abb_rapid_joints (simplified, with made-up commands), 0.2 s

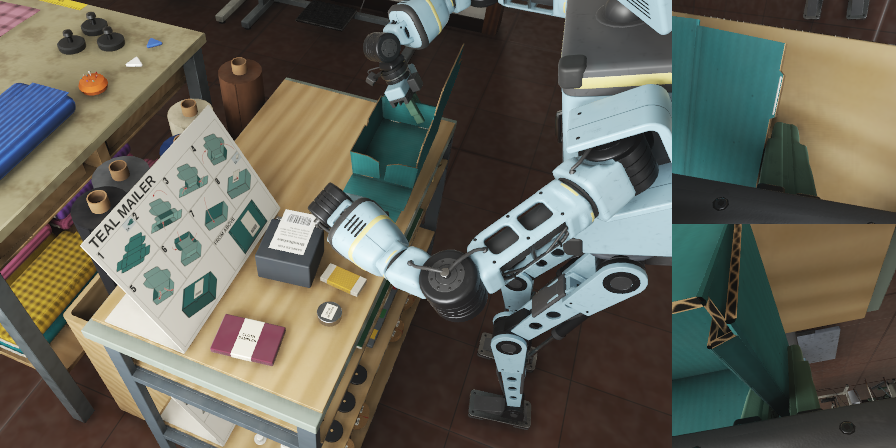R joints 98 30 -101 83 112 -93 56, 414 -160 911, -54 4 -84, -7 -100 0, 9. L joints 69 45 -68 85 96 -76 -156, 466 211 848, -18 -47 -86, 7 87 -49, 0. Torso joints 480. Base. Camera 256 1084 1895, 20 -63 -75, -96 -29 0
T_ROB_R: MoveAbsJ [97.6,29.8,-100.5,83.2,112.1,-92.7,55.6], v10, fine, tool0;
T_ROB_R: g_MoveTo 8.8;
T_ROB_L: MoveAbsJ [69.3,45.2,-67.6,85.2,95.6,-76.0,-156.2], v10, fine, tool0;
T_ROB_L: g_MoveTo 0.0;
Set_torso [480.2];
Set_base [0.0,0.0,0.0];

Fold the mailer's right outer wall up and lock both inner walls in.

T_ROB_R: MoveAbsJ [95.3,28.9,-100.9,81.2,110.6,-91.3,54.2], v150, fine, tool0;
T_ROB_R: g_MoveTo 0.0;
T_ROB_L: MoveAbsJ [69.7,44.7,-67.6,86.1,95.4,-76.2,-154.7], v50, fine, tool0;
T_ROB_L: g_MoveTo 0.3;
